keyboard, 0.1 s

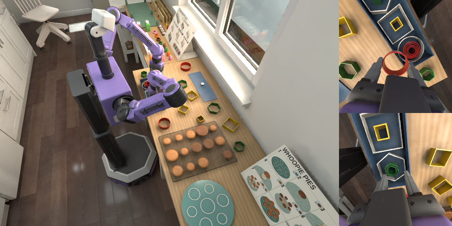R -88 1006 874, 0 100 0, 95 0 32, 47. L -98 979 1083, -7 98 -16, -89 1 45, 69. Base. Camera 1928, 0 80 60, 100 0 0

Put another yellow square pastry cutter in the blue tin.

R> d21 r1 s9 z9 L> a16 f1 s2 x12
